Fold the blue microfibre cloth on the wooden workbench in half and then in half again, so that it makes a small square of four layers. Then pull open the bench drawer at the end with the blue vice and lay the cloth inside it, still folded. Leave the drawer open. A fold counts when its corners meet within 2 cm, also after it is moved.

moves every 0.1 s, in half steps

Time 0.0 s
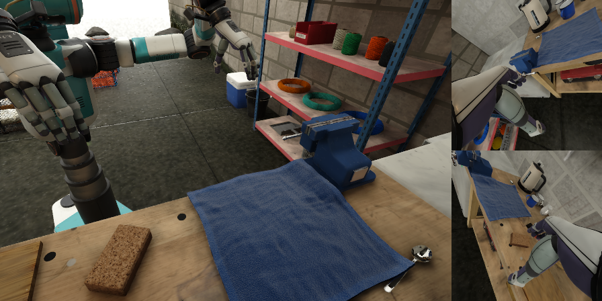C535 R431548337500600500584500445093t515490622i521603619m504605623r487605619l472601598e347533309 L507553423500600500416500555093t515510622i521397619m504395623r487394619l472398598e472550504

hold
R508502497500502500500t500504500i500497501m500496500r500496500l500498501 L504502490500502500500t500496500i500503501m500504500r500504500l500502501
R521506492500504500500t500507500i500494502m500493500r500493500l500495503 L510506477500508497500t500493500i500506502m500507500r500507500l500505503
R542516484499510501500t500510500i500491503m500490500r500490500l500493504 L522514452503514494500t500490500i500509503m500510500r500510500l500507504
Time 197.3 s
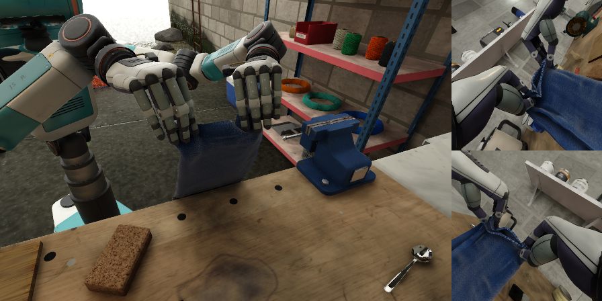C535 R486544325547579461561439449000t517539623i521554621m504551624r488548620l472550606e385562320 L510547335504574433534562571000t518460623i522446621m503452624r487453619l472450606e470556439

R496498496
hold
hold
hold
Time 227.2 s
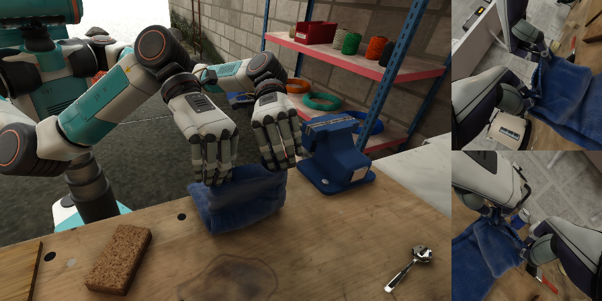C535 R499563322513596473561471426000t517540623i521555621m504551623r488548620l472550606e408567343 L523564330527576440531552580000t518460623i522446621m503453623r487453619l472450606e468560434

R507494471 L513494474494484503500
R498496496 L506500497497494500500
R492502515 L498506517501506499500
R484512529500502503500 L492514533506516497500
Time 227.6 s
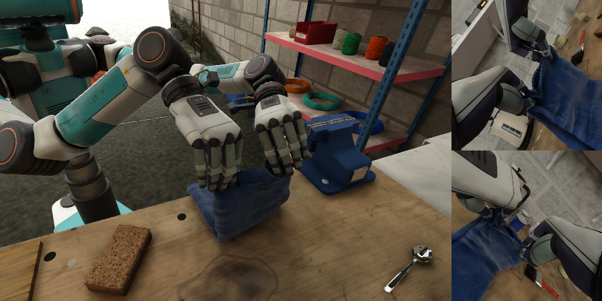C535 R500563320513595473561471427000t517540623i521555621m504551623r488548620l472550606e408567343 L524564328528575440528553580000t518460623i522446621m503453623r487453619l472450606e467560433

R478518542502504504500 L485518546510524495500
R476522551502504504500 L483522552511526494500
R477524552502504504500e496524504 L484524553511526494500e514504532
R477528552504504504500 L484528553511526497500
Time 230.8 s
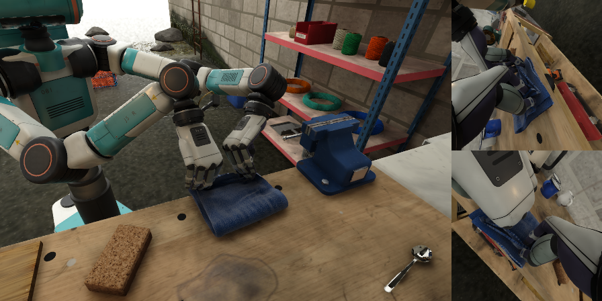C535 R489591348488599500556507418000t517540623i521555621m504551623r488548620l472550606e409580352 L513592357525590463585498553000t519460623i521446621m503454623r487453619l472450606e472564443

hold
hold
hold
R496498499t502530483i499484493m501493496r499506501l499505501e494494489 L507502504t501471482i498518492m501504496r500494502l499495501
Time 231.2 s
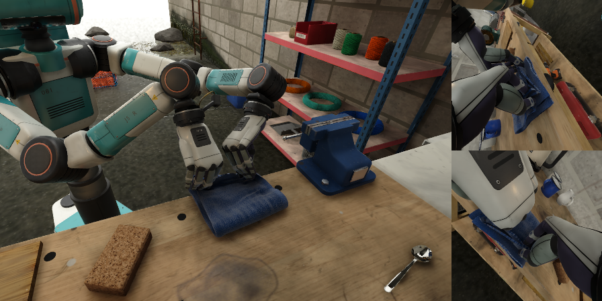C535 R489592348487599500556507417000t517540623i521555621m504551623r488548620l472550606e410580352 L513593357525590463585498553000t519460623i521446621m503454623r487453619l472450606e472564443

R494498500t499504495i500503500m500510499r499519502l498517502e494490486 L509502505t498495495i500498500m500486501r499482502l497486502
R493498502t497481499i499518502m500526501r499530501l499524501e495492488 L510502507t496518499i499485502m500476501r500475501l499474501
R492498503t496475500i497523502m500525500r500523499l501524500e495494488 L510502507t495524500i499479502m501472501r500475499
R493498505t497471500i497523500m501518499r501512498e495494490 L507502504t496528500i498478500m502479499r501484498
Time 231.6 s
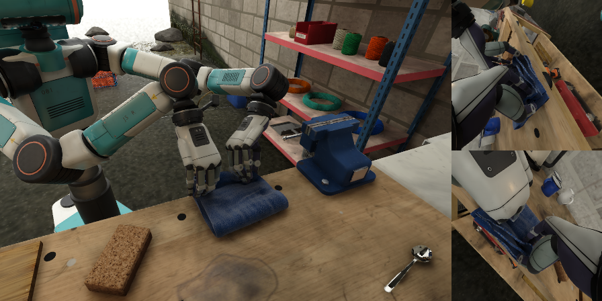C535 R488592349487599500556508417036t515523622i522573623m504574624r487575621l471575608e409578349 L515593359526590464585497553031t515476622i521430623m503429624r487427620l471426608e472564443

R496496507t499486500i498514499m500508498r501506498l502509499e497494492 L503498503t499514500i499481499r501492499l502492499
R497498506t500497500i499503500e497494492 L503500503t500504500i499486499m500496499
R496500502t500499500i501497500m500499500r500502500l501501500e495494490 L504502501t500498500r500499500l501496499
R494498503t501511499i501490500m500495500r500497500l500497501e495492490 L504498501t500498500
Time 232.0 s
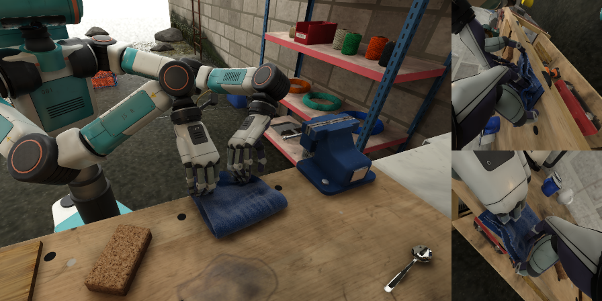C535 R487592350487599500556507417049t515515622i521580623m504578622r488579620l473580607e408577347 L516593359526590464585497553050t515484622i520415622m504421623r488422620l472420607e472563443

R496498504t502523495i500485499m500491499r500494500l500495501e497494492 L501498501i500498500m500501500
R497498506t500500501i500501500m500502500r500501500l500502500e498492493 L504500504i501500500
R496498507t500499500i500498500m500499500r500501500l500501500e497492492 L506500505i501502500
R496496507t500504499i500493499m500495500r500499500l500498500e497490492 L504496504i501504501
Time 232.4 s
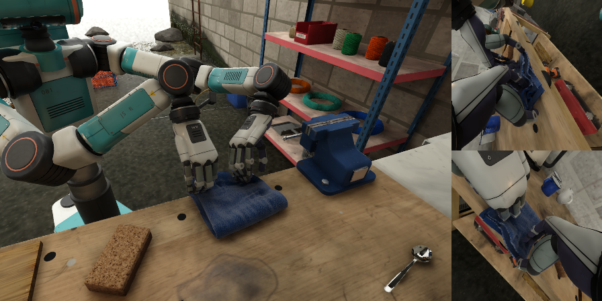C535 R486591351487599500556507417037t516522621i521574623m504575622r488577620l472579607e407575345 L517593360526590464585497553050t515483622i521415622m504422623r487422620l472420607e472562442

R497488503r500493500l500493501e498482490 L503490503i501505501
R499474501t499493501i500508500m500505500r500503500l500503499e499468489 L501478501i500506501
R494462500i500513501m500509501e498460485 L500468503i500505500
R484458499l500506499e493462481 L500460506
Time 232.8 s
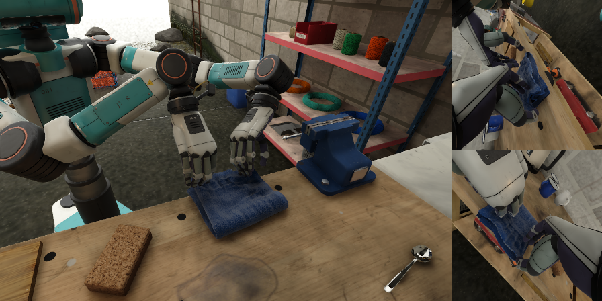C535 R485585351487599500556507417042t515520622i521577623m504577623r488578620l472580606e407569343 L517588360526590464585497553046t515483622i521421623m504422623r487422620l472420607e472560442

R467454497l500501500e481460467 L502456513
R453454498e474444455 L501450517
R456462498l500501500e472448459 L499458516
R469476499l500501500e479466473 L501472511
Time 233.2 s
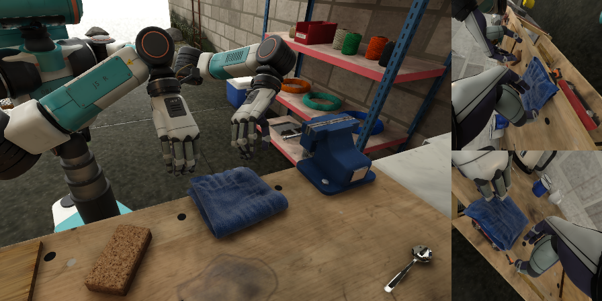C535 R477577351487599500556507417047t515516622i521579623m504579623r487580620l472581607e402558334 L518578363526589464584497553046t515483622i521422623m504422623r487422620l472420607e473555444

R486488501e489482488 L502488507
L500496503
R500498500
hold
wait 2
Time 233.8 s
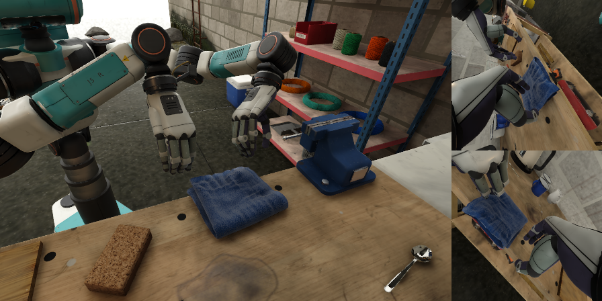C535 R476576351487599500556508417047t515516622i521579623m504579623r487580620l472581607e401556333 L518578364526590464584497553046t515483622i521422623m504422623r487422620l472420607e473554444

R501498501
L500498500
hold
hold
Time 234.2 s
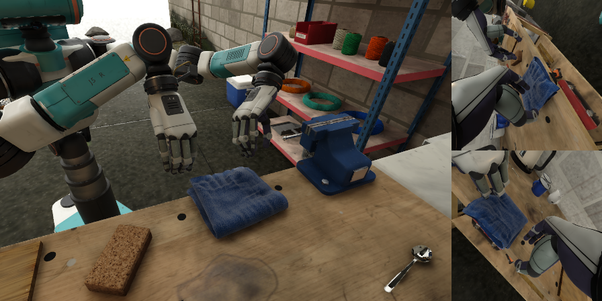C535 R476576351487599500556508417047t515516622i521579623m504579623r487580620l472581607e401556333 L518578364526590464585497553046t515483622i521422623m504422623r487422620l472420607e473554444

L499498501
hold
R504500498t500503500i500497500m500497500r500497500l500497501 L502500504499498501500
R510500495500500497500t501507499i500496500m500498500e499492499 L502500510496496507500
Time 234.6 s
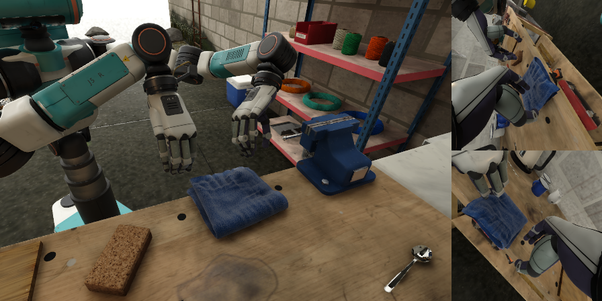C535 R477576350487599500556507417045t515517622i521578623m504578623r488578620l472580607e401556333 L518578364525590463584499554046t515483622i521422623m504422623r487422620l472420607e473555444

R518500489498500496500t500501500i500499500r500499500l500499500e497482497 L504502517494492513500
R526502480497500495500t500503500i500498500m500499500r500499500l500499500e497478497 L504504522490486520500
R533506476498500493500t500499501i501500500e499478499 L503508527487482526500
R535506473500500492500e500482500 L504508528486482528500
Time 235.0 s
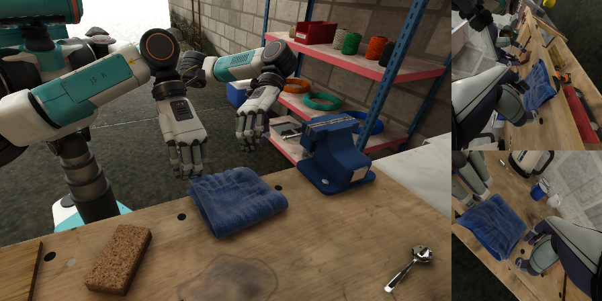C535 R483577346492600499556504417041t515520622i521576623m504576623r488577620l472578607e401551333 L519579369514590458576517563046t515483622i521422623m504422623r487422620l472420607e475560451

R534506474500500492500t500499500 L501508525486482528500
R537506477497502492500 L501510523487482529500
R540510479497502492500i499500500 L501512525487482529500
R539510481498500490500 L503512527486480528500e501540550
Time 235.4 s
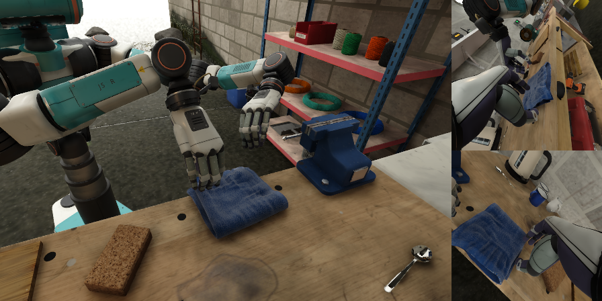C535 R492579340497600498555500417041t515519622i521576623m504576623r488577620l472578607e403551335 L519581375502587450560539570046t515483622i521422623m504422623r487422620l472420607e475569459

R540510482498500490500 L501514525486480528500
R542510484497500492500 L499518526487482529500
R540514485497500492500 L497522524487482529500
R540514488498500490500 L495524520486482528500
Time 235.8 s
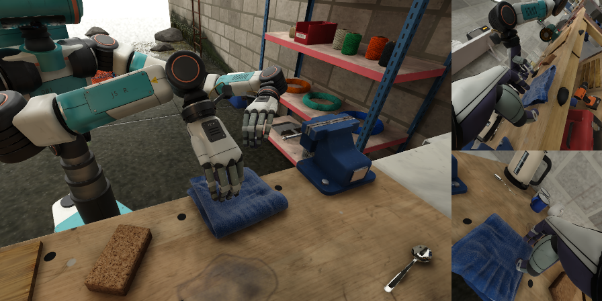C535 R502582337504600496555495417042t515519622i521576623m504576623r488577620l472578607e406552339 L518586380491580441539557572046t515483622i521422623m504422623r487422620l472420607e474579470

R540512488498500490500 L495524520486482528500
R539512487497500492500 L494524519486482528500
R532510488497502494500 L494520516488484522500
R522506493498502496500 L496514510491490516500
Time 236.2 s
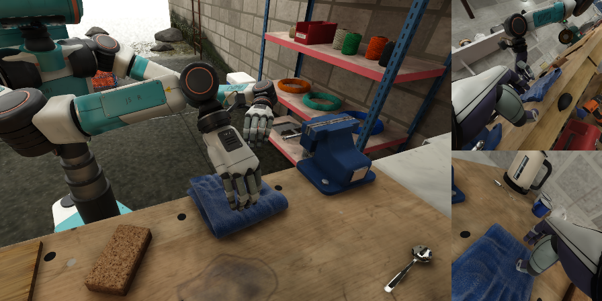C535 R510585334508600495554491417042t515519622i521576623m504576623r488577620l472578607e410553345 L517590383485572432518569570046t515483622i521422623m504422623r487422620l472420607e470590478

R511502497 L497506506496494510500
R504500498500500497500
L499500501500500500500
hold
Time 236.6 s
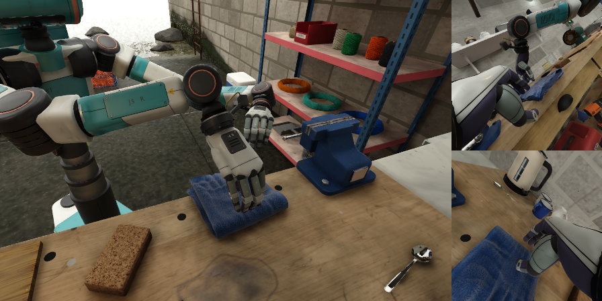C535 R511585334510599494554490417042t515519622i521576623m504576623r488577620l472578607e411553347 L517591384484571431515571569046t515483622i521422623m504422623r487422620l472420607e469591480

L497498500
R497498500
R499502499
R499510501
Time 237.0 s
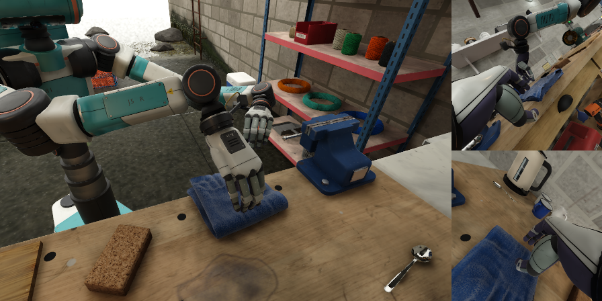C535 R511585334510599494554490416042t515519622i521576623m504576623r488577620l472578607e411554346 L517591384484571431515571569046t515483622i521422623m504422623r487422620l472420607e469591479

R496522504
R497526506e497506494 L500500500
R499524504e496506496
R499520504 L500498503
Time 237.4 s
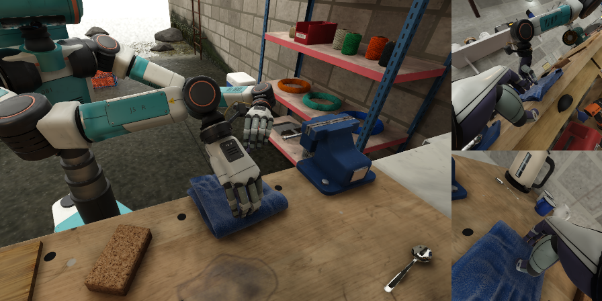C535 R511591335510599494554490416042t515519622i521576623m504576623r488577620l472578607e411555345 L517591383484571431515571569046t515483622i521422623m504422623r487422620l472420607e469592479

R497518503
R499510501
hold
R500498500 L499498499
hold
Rt500499500
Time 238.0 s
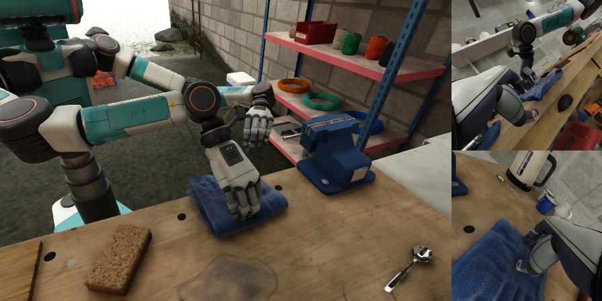C535 R511593335510599494554490416041t515519622i521576623m504576623r488577620l472578607e411557345 L517591383484571431515571569046t515483622i521422623m504422623r487422620l472420607e469591479

Rt500501500i500498500m500498500r500498500l500492501
R499500501501500501500t500505500i500495500m500495500r500495500l500488501
R499502501504500504500m500495500r500495500
R497502503507500504500i500495500m500495500r500494500l501495500
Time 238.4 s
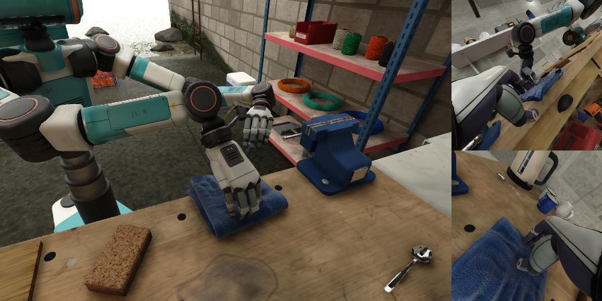C535 R511593335508600497554493416034t515523622i521572623m504572623r488572620l472567608e411557346 L517591383484571431515570569046t515483622i521422623m504422623r487422620l472420607e469591479

R497502503506500503500t500504500i500495500m500495500r500494500l501498500
R497502503t500504500i500495500m500495500r500494500l500496500
Rt500504500i500495500m500495500r500494500l500493500
R497500503t500505500i500494500m500495500r500494500l500492500
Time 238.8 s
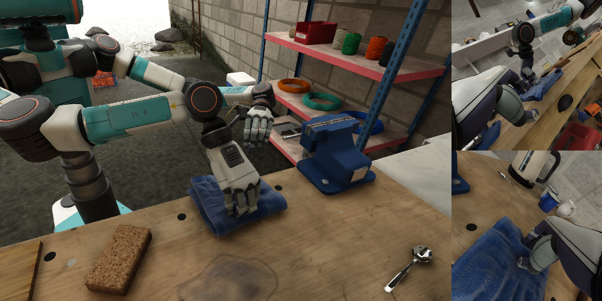C535 R510594336507600499554495416025t515526622i521566623m504566623r488565620l472562608e411557346 L517591383484571431515571569046t515483622i521422623m504422623r487422620l472420607e469591479

Rt500505500i500494500m500494500r500494500l500492499 L499498501
R497500503t500505500i500494499m500494500r500494500l500493499
R499500504t500505500i500495499m500494500r500494500 L501500501
R499500504t500506499m500494499r500494500
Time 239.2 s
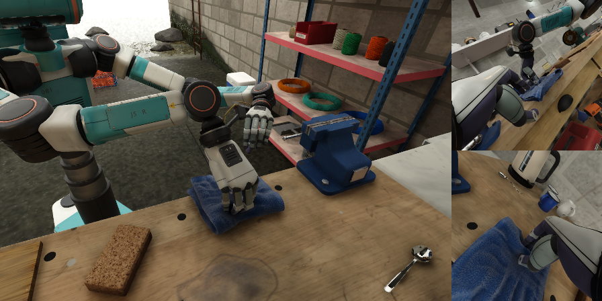C535 R510594336507600499554495416015t515530623i521561622m504560624r488559620l472554607e411557346 L517591383484571431515571569046t515483622i521422623m504422623r487422620l472420607e469591479

R499500504t500507500m500494500r500494500l500498500 L499498501
R499500504t500507500m500494500r500494499l500496499
R496500504t501508500m500494500r500493499
Rt501505499m500492499r500493499
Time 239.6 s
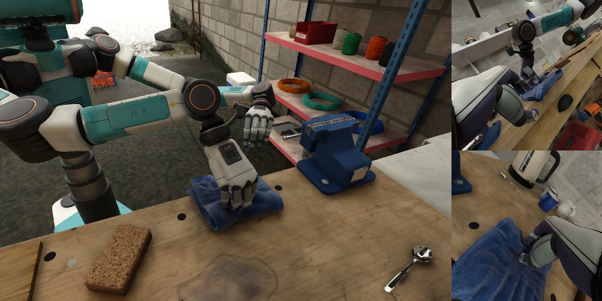C535 R509594337507600498554495416012t514532624i521560622m504558625r487553620l472551606e411557346 L517591384484571431515570569046t515483622i521422623m504422623r487422620l472420607e469591479

R496502502 L499500499
Rt501514496i500499500m501493497r500501500l500504501
Rt503529488i500491498m501490495
Rt506542477i499483494m501486492
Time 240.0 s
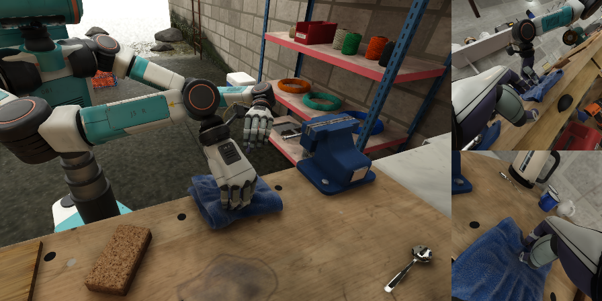C535 R509594338507600498554495416007t515535623i521559622m503557625r487552620l472553607e410557345 L517591383484571431515570569046t515483622i521422623m504422623r487422620l472420607e469592479

Rt507543474i499480493m501483491r501500500l500501500
Ri499480493r500499500l500499500
hold
hold
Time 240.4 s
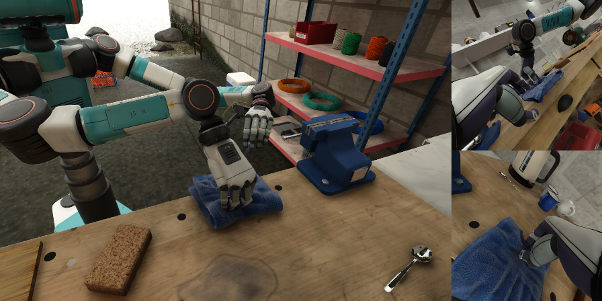C535 R509594337507600498554495416005t517537623i518558621m508556625r487552620l472553607e410557345 L517591383484571431515570569046t515483622i521422623m504422623r487422620l472420607e469592479

Rt504541475m497483492r500499500
R499500499
R501500493
R504500487m500482491r500499499
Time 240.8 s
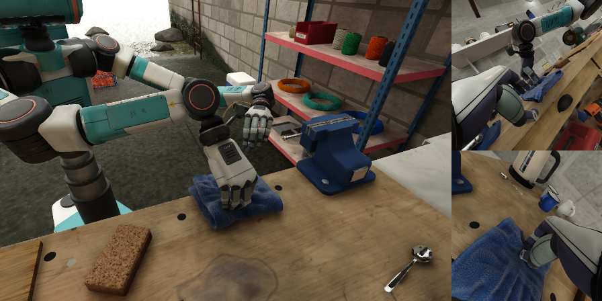C535 R509594337507600499555495416004t516537623i516557621m505556625r487551620l472553607e410557345 L517591384484571431515571569046t515483622i521422623m504422623r487422620l472420607e469592480

R503502484t506542474 L500500500
R500502482r500499500l500499500 L499500499
R499500486500500500500 L499498499
hold
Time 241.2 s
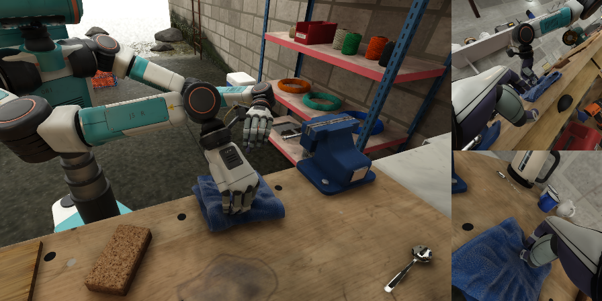C535 R510594334507600499555495416003t516537623i516558621m501554624r487550620l472552607e411557345 L517591383484571431515571569046t515483622i521422623m504422623r487422620l472420607e469592479

Rr500499500
Ri503481493
R500500500 L500500503
R500490503
R499478504
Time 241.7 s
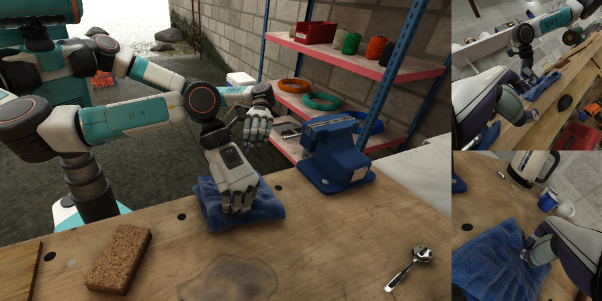C535 R510593334507600499555495416003t516538622i516559622m501554624r487549620l472552607e411557345 L517591384484571431515570569046t515483622i521422623m504422623r487422620l472420607e469592479

R497468506m504483492 L500498500
R495464506
R495462509t505540475
R493462510
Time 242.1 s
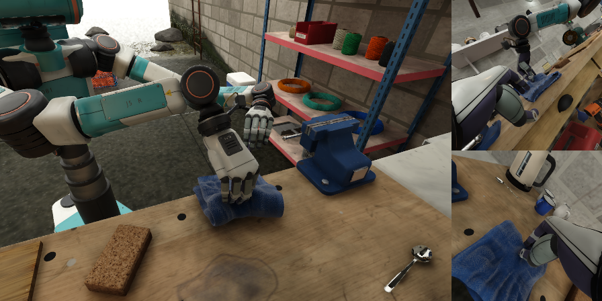C535 R509586336507600499555495416003t517539622i516559622m503555625r487549620l472552607e411553345 L517591384484571431515571569046t515483622i521422623m504422623r487422620l472420607e469592479

R493464510
R493468510
R495472509
R496476507
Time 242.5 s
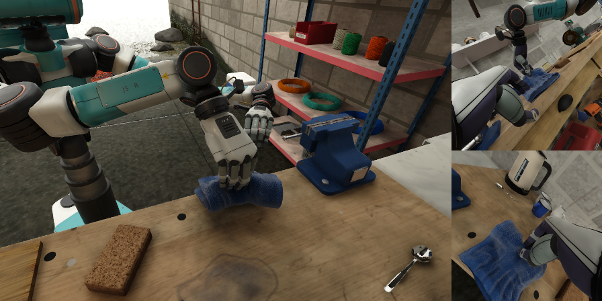C535 R508579338507600499555495416003t517539622i516559622m503555625r487549620l472552607e411550345 L517591384484571431515571569046t515483622i521422623m504422623r487422620l472420607e469592479

hold
R499496501
hold
hold
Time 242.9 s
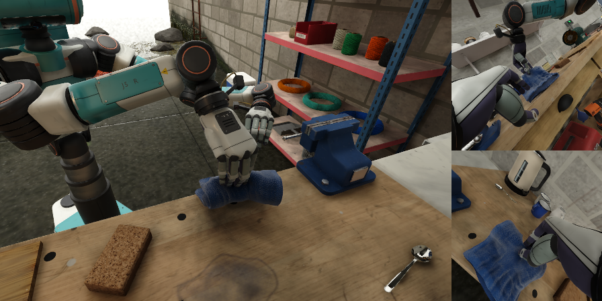C535 R508577338507600499555495416003t517539622i516559622m503555625r487549620l472552607e410549345 L517591383484571431515570569046t515483622i521422623m504422623r487422620l472420607e469592479

hold
R500500500 L500500500
R504500501 L500498503
L500498503
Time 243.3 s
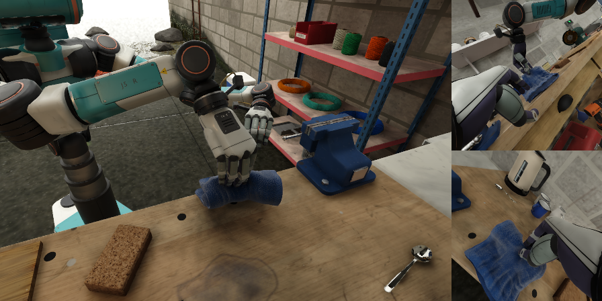C535 R508577338507600499555495416003t517539622i516559622m503555625r487549620l472552607e411549346 L517591383484571431515570569046t515483622i521422623m504422623r487422620l472420607e469592479

R501498501
hold
hold
hold
hold
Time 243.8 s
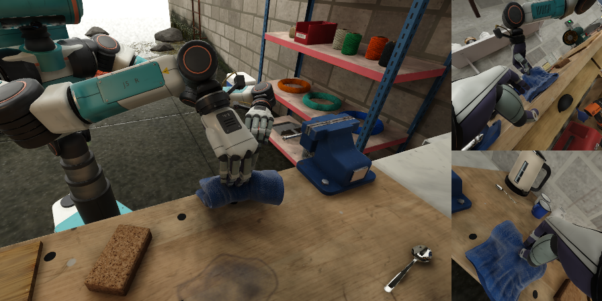C535 R508577338507600499555495416003t517539622i516559622m503555625r487549620l472552607e411549346 L517591384484571431515570569046t515483622i521422623m504422623r487422620l472420607e469592479

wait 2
R497498500
R493490502501496501500
R490482505503492503500
R489474506504490501500e491482486
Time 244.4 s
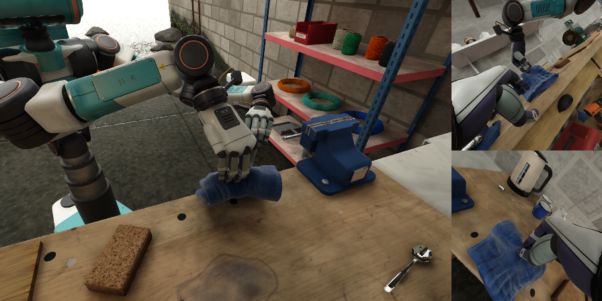C535 R507575339506600500558497419003t517539622i516559622m503555625r487549620l472552607e410549345 L517591383484571431515570569046t515483622i521422623m504422623r487422620l472420607e469592479

R489472506504486501500
R489474506503488503500
R490476508503492503500
R490478508503492503500
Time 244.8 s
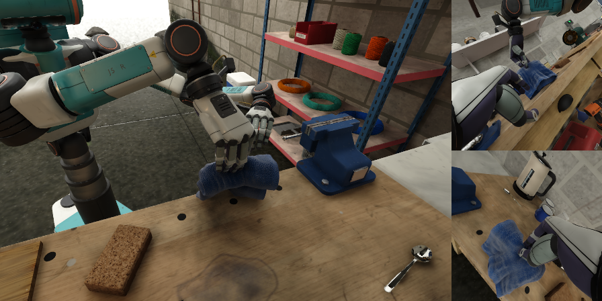C535 R505570341504600503565500424002t518540622i516559622m503555625r487549620l472552607e408545343 L517591384484571431515570569046t515483622i521422623m504422623r487422620l472420607e469592479

R490482505501492501500 L497498500
R493490502
L500500500
L500498500
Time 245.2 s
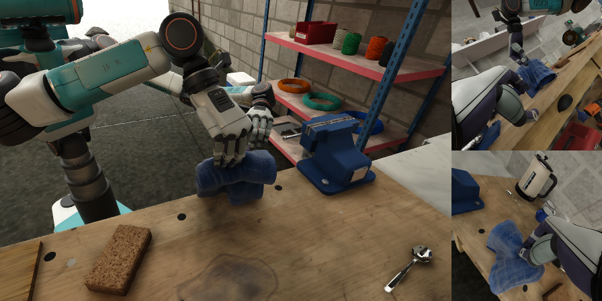C535 R504568341504600503567500426002t518540622i516560622m503555625r487549620l472552607e408545342 L517591384484571431515570569046t515483622i521422623m504422623r487422620l472420607e469592479

hold
R500498500
hold
hold
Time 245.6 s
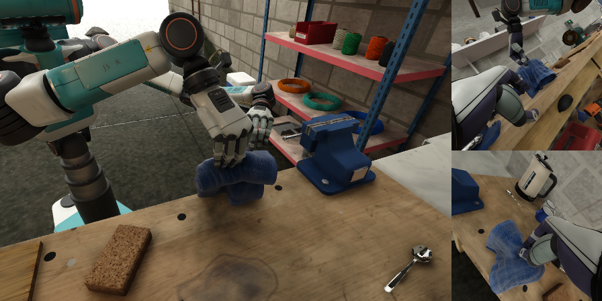C535 R504568341504600503567500426002t518540622i516560622m503555625r487549620l472552607e408545342 L517591383484571431515570569046t515483622i521422623m504422623r487422620l472420607e469592479

hold
hold
hold
hold
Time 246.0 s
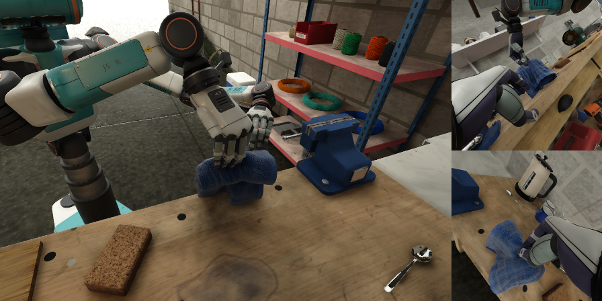C535 R504568341504600503567500426002t518540622i516560622m503555625r487549620l472552607e408545342 L517591383484571431515570569046t515483622i521422623m504422623r487422620l472420607e469592479

hold
hold
hold
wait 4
R495486509 L499502504
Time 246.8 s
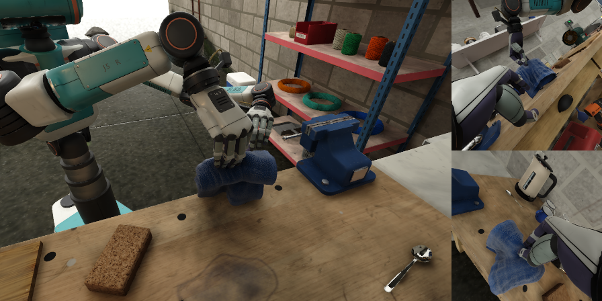C535 R504568341504600503567500426002t518540622i516560622m503555625r487549620l472552607e408545342 L517591383484571431515570569046t515483622i521422623m504422623r487422620l472420607e469592479

R491474516499504499500 L499506507497498500500
R487468523497506497500 L498508511494496500500
R482468529496506496500 L499512513494496500500
R479474535496506496500 L498514514493496502500
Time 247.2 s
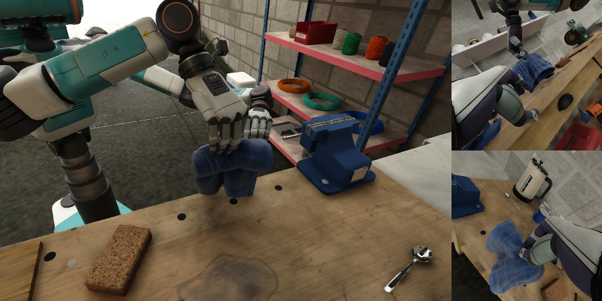C535 R502562346506600501564497423002t518540622i516560622m503555625r487549620l472552607e407542342 L517593385485569429513573568046t515483622i521422623m504422623r487422620l472420607e467594482

R475484540496506496500 L495514514493496502500e488514522
R477492541496506496500 L498516514494494500500
R480498541497504497500 L501516517494494500500
R482500538499504499500 L499514516493496502500
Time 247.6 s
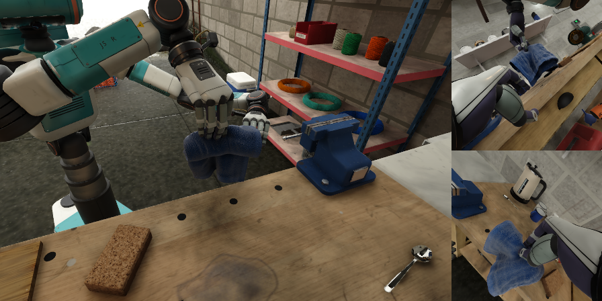C535 R497560354509600497561492421002t518540622i516560622m503555625r487549620l472552607e406542341 L517596388488565425510576564046t515483622i521422623m504422623r487422620l472420607e465598486

R483502533499504499500 L498514514493496502500
R486506528497504500500e499492501 L499510510494496500500
R486506522497504500500e496488499 L497506506497498500500
R489500512499502499500e499496499
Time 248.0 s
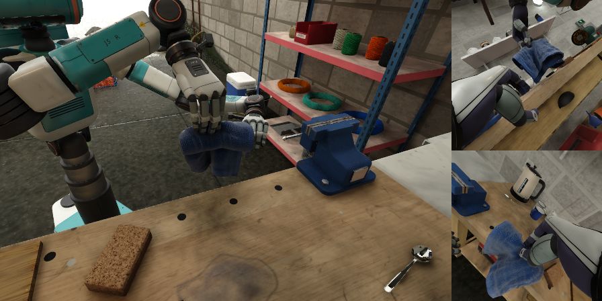C535 R494561361510599495559490420002t518540622i516560622m503555625r487549620l472552607e407541341 L517599391489562422508579561046t515483622i521422623m504422623r487422620l472420607e462601488

Re497500497
hold
hold
hold
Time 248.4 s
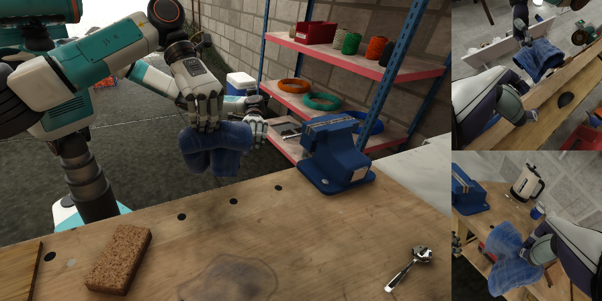C535 R493561361510599495559490420002t518540622i516560622m503555625r487549620l472552607e407541341 L517599391489562422508579561046t515483622i521422623m504422623r487422620l472420607e462601488

R500500500 L500500500
hold
R497498500
hold
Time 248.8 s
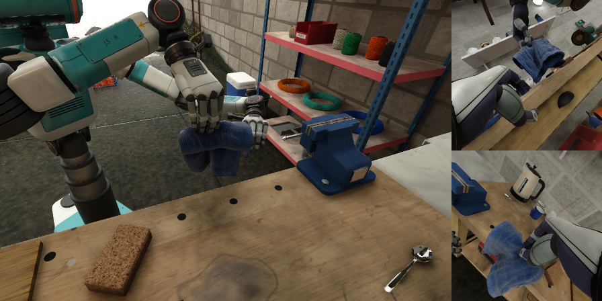C535 R493561361510599495559490420002t518540622i516560622m503555625r487549620l472552607e407541341 L517599391489562422508579561046t515483622i521422623m504422623r487422620l472420607e462601488

hold
hold
hold
hold
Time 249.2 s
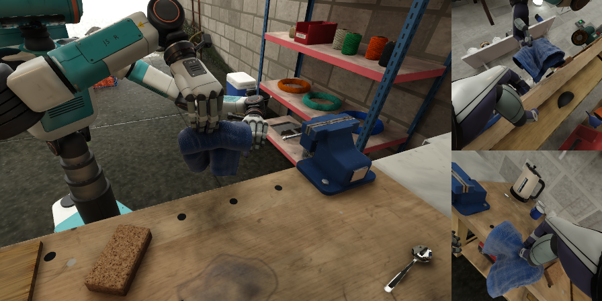C535 R493561361510599495559490420002t518540622i516560622m503555625r487549620l472552607e406541341 L517599391489562422508579561046t515483622i521422623m504422623r487422620l472420607e462601488

hold
hold
hold
hold
